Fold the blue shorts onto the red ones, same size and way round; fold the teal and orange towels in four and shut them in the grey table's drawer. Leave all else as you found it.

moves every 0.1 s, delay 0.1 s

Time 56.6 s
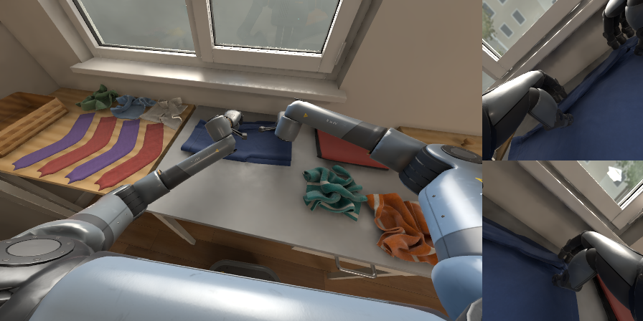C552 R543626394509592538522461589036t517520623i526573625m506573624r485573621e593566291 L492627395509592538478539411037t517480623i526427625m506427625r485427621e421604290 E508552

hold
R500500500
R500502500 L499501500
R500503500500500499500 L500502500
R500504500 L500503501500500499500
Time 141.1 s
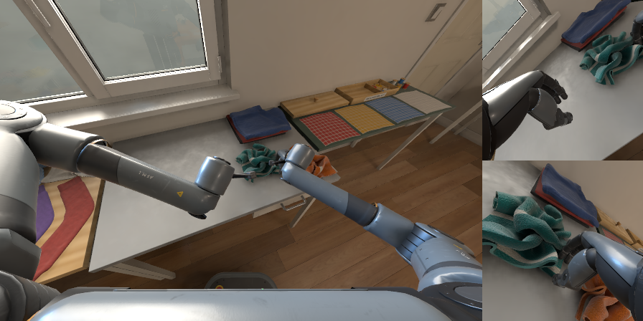C550 R543649362500600500501500600034t517521624i526572625m506572624r485572621e601600268 L481625328500600500527500404030t517476623i526430625m506430624r485430621e402546298 E500550

hold
R499501500
R499502500
R500503500
R500504500
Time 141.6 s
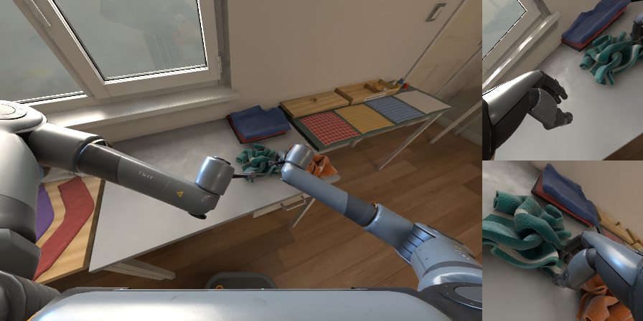C550 R543650362500600500501500600034t517521624i526571625m506572624r485572621e601601268 L481625328500600500527500404030t517476623i526430625m506430624r485430621e402546298 E500550

R500504500i500501500
L500500500
hold
hold
R500504499i500502501
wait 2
Ri500502501
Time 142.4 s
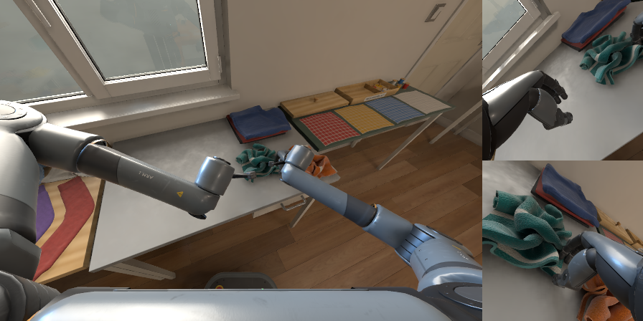C550 R543650362500600501501499600034t517521624i526571625m506572624r485572621e601601268 L481625328500600500527500404030t517476623i526430625m506430624r485430621e402546298 E500550

hold
Ri500503500
hold
Rt500505500i500495500m500495500r500495500
Ri500496500
Rt500505500m500495500
R500504499t500504500i499494500m500495500r500495500
Rt500504500m500495500
